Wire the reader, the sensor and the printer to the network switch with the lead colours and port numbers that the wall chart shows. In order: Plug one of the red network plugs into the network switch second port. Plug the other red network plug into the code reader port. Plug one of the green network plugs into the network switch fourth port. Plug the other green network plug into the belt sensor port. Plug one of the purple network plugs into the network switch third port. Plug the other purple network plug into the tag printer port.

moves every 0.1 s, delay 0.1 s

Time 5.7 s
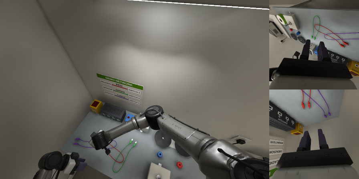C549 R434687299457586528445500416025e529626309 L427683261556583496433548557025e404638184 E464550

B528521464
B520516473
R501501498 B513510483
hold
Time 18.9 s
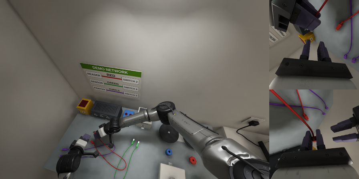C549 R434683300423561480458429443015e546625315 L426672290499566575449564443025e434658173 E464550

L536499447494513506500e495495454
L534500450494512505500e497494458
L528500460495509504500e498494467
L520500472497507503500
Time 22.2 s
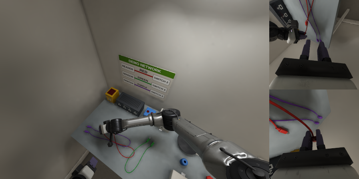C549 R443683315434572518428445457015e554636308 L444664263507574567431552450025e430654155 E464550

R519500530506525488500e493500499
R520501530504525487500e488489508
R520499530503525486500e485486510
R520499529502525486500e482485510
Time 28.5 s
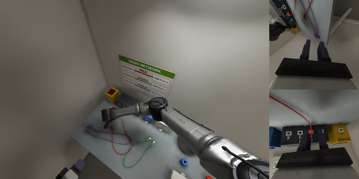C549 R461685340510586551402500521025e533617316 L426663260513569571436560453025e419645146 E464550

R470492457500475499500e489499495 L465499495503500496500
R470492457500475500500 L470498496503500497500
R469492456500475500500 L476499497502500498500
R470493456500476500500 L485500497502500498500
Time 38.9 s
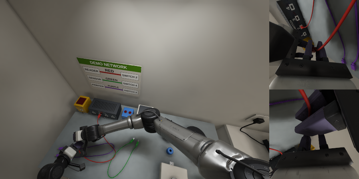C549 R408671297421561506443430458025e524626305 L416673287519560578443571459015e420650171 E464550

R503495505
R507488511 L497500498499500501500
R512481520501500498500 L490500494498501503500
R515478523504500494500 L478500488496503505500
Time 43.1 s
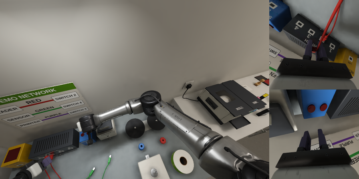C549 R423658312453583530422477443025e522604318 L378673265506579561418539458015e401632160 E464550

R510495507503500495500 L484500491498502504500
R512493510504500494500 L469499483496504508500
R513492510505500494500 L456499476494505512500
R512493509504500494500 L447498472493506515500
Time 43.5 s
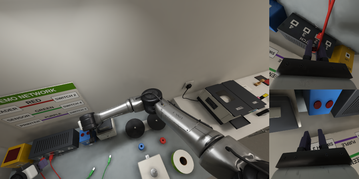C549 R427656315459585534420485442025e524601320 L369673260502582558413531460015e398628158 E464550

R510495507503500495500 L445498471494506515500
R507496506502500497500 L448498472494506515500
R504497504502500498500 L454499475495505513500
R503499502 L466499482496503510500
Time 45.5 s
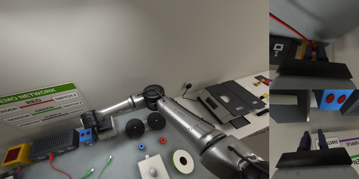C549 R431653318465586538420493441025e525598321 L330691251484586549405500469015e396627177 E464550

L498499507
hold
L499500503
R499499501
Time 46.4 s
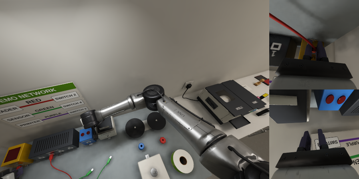C549 R431653318465586538420493441025e525598321 L329691254484586549405500469015e395626181 E464550

L496500514
L496500514
hold
L499499506
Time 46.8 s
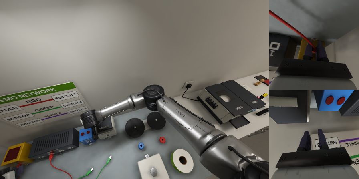C550 R431654318465586538420493441025e525598322 L329691256485586549405500469015e395626184 E464550

L500499502
L500499502
hold
hold
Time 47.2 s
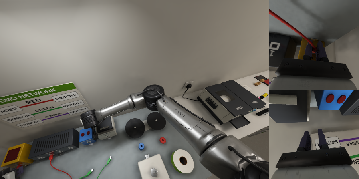C549 R431653318465586538420493441025e525598321 L329691255484586549405500469015e396626182 E464550

L501500501
L501500500500500500510
hold
hold
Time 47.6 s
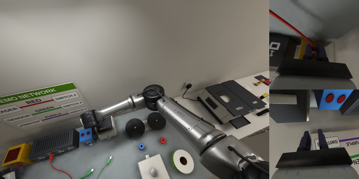C549 R431653318465586538420493441025e525598321 L329691255484586548405500469015e396626182 E464550

L501500499
hold
L500500499
R500501499 L500498500
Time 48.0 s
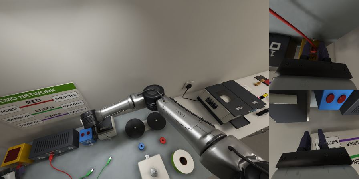C549 R431653318465586538420493441025e525598321 L329691255484586549405500469025e396626181 E464550

R502503493499503499500 L500493498
R505506485499508498500 L503485495
R509511471498514498500 L510474491501500499500
R513516459496519497500 L520466491502499496500
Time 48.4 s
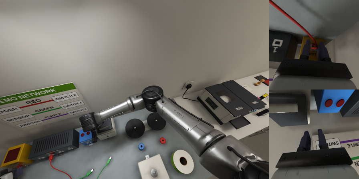C549 R433656312470587540414494450025e523600319 L331685253484586549405501469025e395626174 E464550

R516520452495522496500 L537472497503497491500e498495462
R517521451495524496500 L552482506504495487500
R517523451495525496500 L562491512506494485500
R517524451495525496500e487531473 L563494513506493484500
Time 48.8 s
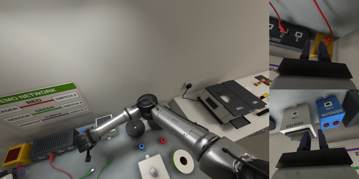C549 R440664293489591540402496481025e517610311 L350676254494585553409516463025e395625161 E464550

R517525451494524497500e488526475 L563495513507494484500
R517526453494524498500e490520478 L561495513507494484500
R516528459494522499500e493519479 L557495513507494485500
R514529465495520499500e494515483 L551496512506495487500
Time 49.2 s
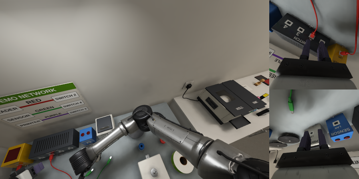C549 R446675273504594534401499515025e513620301 L374674259506579560418539458025e400630155 E464550

R511526478496514499500e497510489 L538498509505497491500
R506519491498507500500 L524499506503498494500
R503510499 L511498503502499497500
R501503500500501500500
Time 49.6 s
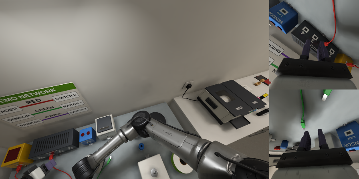C549 R450683267509595530404500528025e512623298 L386673262511576565424548457025e403633153 E464550

hold
hold
hold
hold
R506498504500497500500 L502499498499500501500
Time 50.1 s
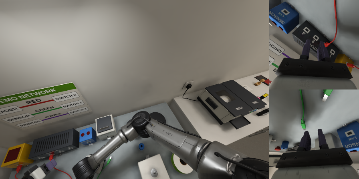C549 R450683267509595530404500529025e512623298 L386673262512575565424549457025e403633153 E464550

R513496510501494500500 L505497494498501503500
R525493519502489500500 L510494488497502505500
R535490525503485499500 L514492483496502507500
R542487530503482499500 L517489477494503510500
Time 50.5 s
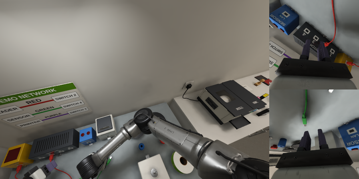C549 R457681273506594532402500518025e520620307 L389671258509578562421543457025e403631149 E464550

R545486532503481499500 L520486473493504513500
R545486533503480500500 L521485471493505514500
R545486532504480500500 L522485471493504513500
R545486532504481500500 L522486472493504513500
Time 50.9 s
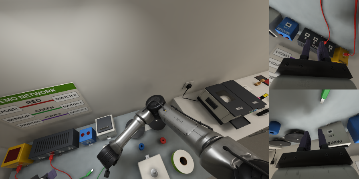C549 R475675286496593537400499490025e539610322 L397666247497584555412524458025e401624139 E464550

R545486532503481500500 L520486474494504513500
R545486532503481501500 L517488478495504511500
R545486532503480501500 L514491482496503509500
R544486532504480501500 L509494488497502506500
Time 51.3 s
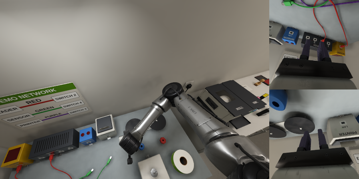C549 R494669299484591539407499463025e563597331 L405660237485586548408506462025e401619133 E464550

R545486532504481501500 L505496492498501504500
R545486531503481502500 L502498497
R544486530502481502500e580476485
R541487528502482502500e576483477 L501501500
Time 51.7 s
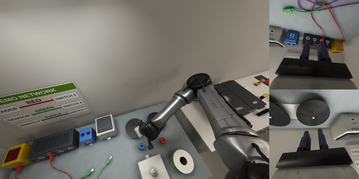C549 R512663312471588537421500439025e594586330 L407659234481586547407500463025e401618132 E464550

R536489525502484502500e568485474
R526492518502488501500e547493477
R516494512502493501500
R507498506
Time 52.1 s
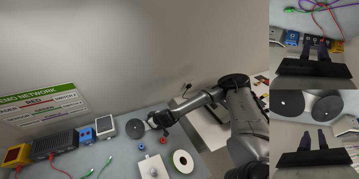C549 R525659321462587532435500424025e615582320 L407659234482586547407500463025e400618132 E464550

R502499503500499500500
hold
hold
E502500
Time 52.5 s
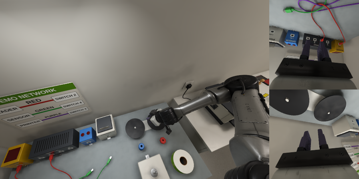C549 R527659322461587532437500423025e616581320 L407659234482586547407500463025e401618132 E464550

E515503
E540508
E572515
E605521
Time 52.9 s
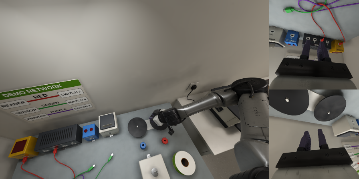C551 R538658318466587536427500431025e626581305 L408658246488586549403500475025e389618146 E471551

E632526
E651530
E659532
E656531
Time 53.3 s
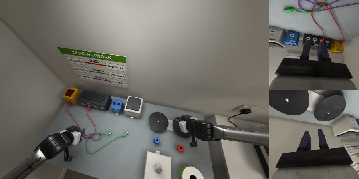C557 R579656285491587549402500483025e646579226 L431656296516586547405500532025e360616223 E504558

E642529
E618524
E587518
hold
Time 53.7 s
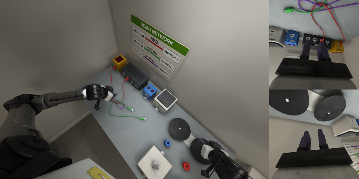C564 R595654239518587547407500536025e622577154 L474654325538586532435500576025e375614299 E535564

hold
hold
hold
hold
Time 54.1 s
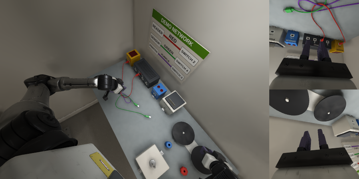C565 R595654232522587545410500543025e615577144 L481654327541586529442500581025e381614309 E540565

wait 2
R494501505500503500500 L498501498499500500500
R487502511499507501500 L496503496497500499500
R475504521497514502500 L493506493495500497500
R467506528496519503500 L490509489493501494500
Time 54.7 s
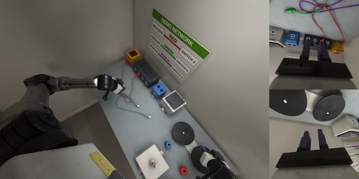C565 R592655235524587542413500549025e617580154 L480655326542587527442503581025e379612308 E540565

R460507533496522503500 L486511484490501493500
R459508534496523503500e497527579 L482514481488501492500
R458508534496523504500e490526578 L482515479487501491500
R458507535497523504500 L482515478487502490500
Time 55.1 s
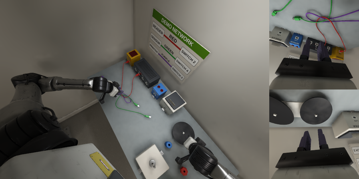C565 R576658248531591528433500574025e616591185 L475660319551585514444520580025e370603306 E540565

R457507534497524505500 L482514479487502491500
R457507534497524505500 L482514481488502492500
R458508534498523505500 L486511485490501493500
R458509535498523505500 L489509488492500495500
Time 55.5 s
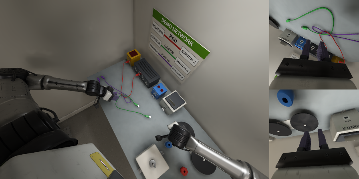C565 R558660262532594513461500592025e606602210 L467666311561579498450541576025e366592306 E540565

R457509535499523505500 L493506491494500497500
R456508535499524505500 L495504494496501498500
R457509534500523506500
R457510535500523506500
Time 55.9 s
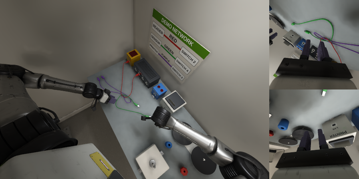C565 R541664277528596501494500600025e589612227 L465668308565576492452549573025e366589307 E540565

R458511535501523506500
R458511535502524505500
R458512535502523505500
R458513534502523505500e451514520
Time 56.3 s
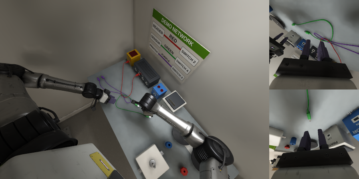C565 R523669291519598494528500596025e570619239 L465668308565576492452549573025e366589307 E540565

R462515532503521505500
R467517528503519504500
R478517519503514502500
R489514511502508501500
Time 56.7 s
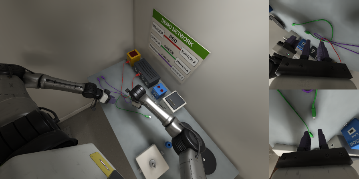C565 R508675304511599492555501584025e553623245 L465669308565576492452549573025e366590307 E540565

R498509504
hold
hold
hold
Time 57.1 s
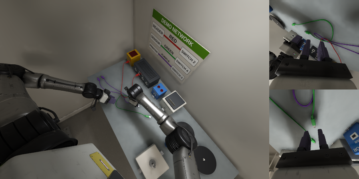C565 R506678305510599493558500581025e552623245 L465668308565576492452549573025e366590307 E540565

R503506498
R506513496500501501500
R509519494
R510522493
